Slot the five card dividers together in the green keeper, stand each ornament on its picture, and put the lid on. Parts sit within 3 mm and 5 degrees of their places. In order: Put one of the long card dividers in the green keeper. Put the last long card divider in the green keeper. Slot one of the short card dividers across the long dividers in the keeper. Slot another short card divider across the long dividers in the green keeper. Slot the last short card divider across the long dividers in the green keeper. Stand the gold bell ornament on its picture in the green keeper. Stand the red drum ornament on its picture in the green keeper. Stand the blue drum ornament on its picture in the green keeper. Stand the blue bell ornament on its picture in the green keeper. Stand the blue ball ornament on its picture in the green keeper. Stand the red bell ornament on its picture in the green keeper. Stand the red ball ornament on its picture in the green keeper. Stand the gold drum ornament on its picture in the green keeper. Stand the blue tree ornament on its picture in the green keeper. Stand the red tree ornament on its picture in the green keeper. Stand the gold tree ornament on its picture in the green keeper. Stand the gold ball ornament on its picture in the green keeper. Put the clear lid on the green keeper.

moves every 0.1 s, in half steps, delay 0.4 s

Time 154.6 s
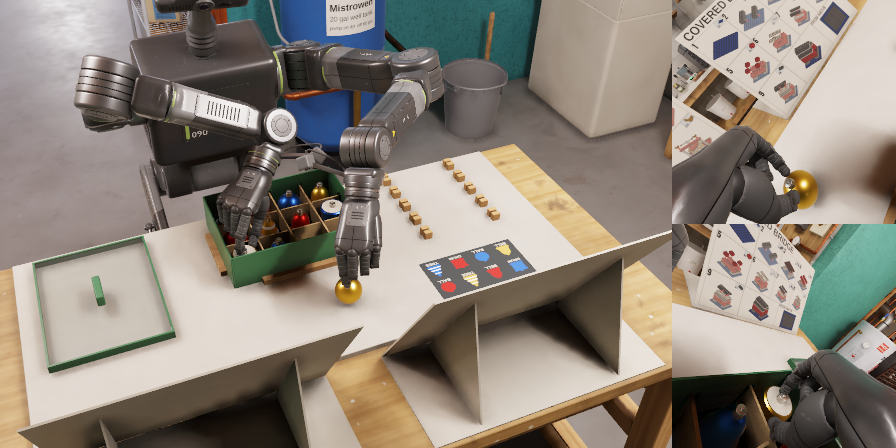C540 R462731516488594469462467414017t514526624i515571626m507545562r490543556l478541551e406663542 L508731495499600496514504599008t515470624i515438625m506457574r490460566l478461560e543687594

R460408499509486499500t500502500r500500503l500500502 Lt500499500i500502499
R436416502511482499500m499500503r500500502 L497494501t500495498i501506497m500500499r500500499l501499499
R411436502513480498500t500502500r500500502 L497480501t501492497i502509496m500500497r500500497l501500497
R396454501515478499500m500500501r500500502l500500502 L497460503500502500500i501508497l501500497
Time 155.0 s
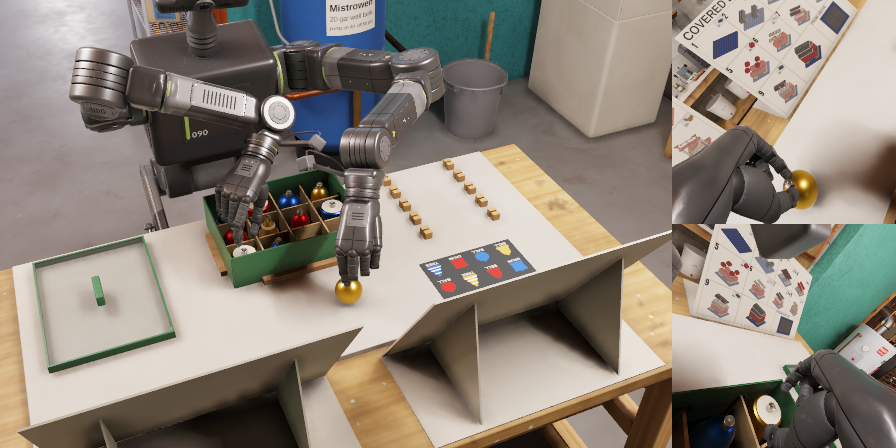C540 R461720516489595469464468412026t515517624i515573625m507544571r490541563l478540556e401658544 L508731495499600496514505599003t515467624i516443626m506457574r490460566l478461560e543687594

R388476501515478499500r500500502 L493430508500508500500t501491498m500500497r500500497l501500497
R386488502515478499500e353526510 L487410519500514500500t501492498m500500497r500500497l501500497e492466506
R386494502515478499500l501500501 L475402542500518500500m500500497e499460521
R386496502515478499500 L463414568500520500500m500500497r500500497l500500498e511462535
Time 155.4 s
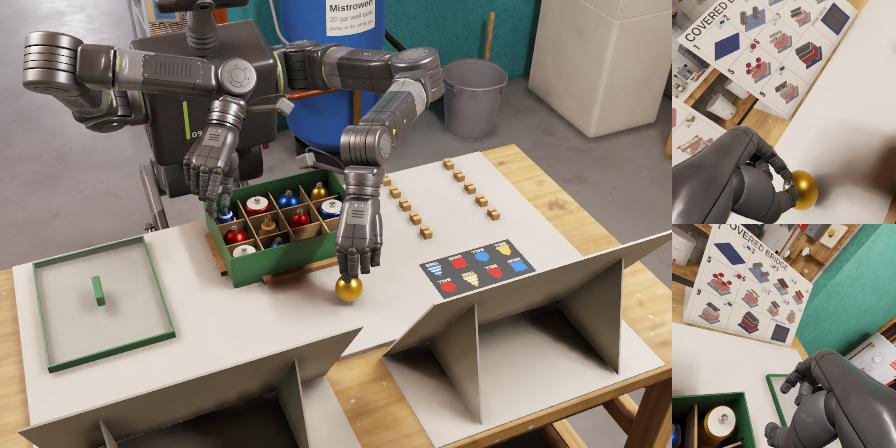C540 R446707516494597477476476406023t515520624i515573625m506544574r490541565l478540558e377654545 L508727496499600496514504599001t515467624i516444625m506456572r490460563l479461557e542686594

R387498503513478500500l501499501 L451444589500520500500
R390502501513478500500 L448474601500520500500m500500497r499499497l500500498
R396502501511482499500 L448496599502518501500
R411506502511486499500e415580529 L454504588502516501500m500500497l500499498e525498540
